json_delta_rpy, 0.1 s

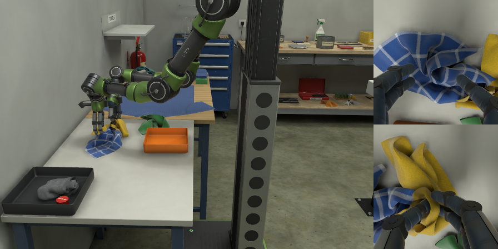R 549 -239 52, -1 0 -100, -26 -97 0, 0, tips 0 -9 146, 12 2 146, -12 2 146. L 584 -82 81, 0 0 -100, 5 -100 0, 63, tips 0 41 145, 12 -40 147, -12 -39 147. Base. Camera 180 1397 686, 0 -93 -37, -100 -1 1

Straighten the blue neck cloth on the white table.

{"left": {"position": {"x": 0.3, "y": -3.1, "z": -1.2}}}
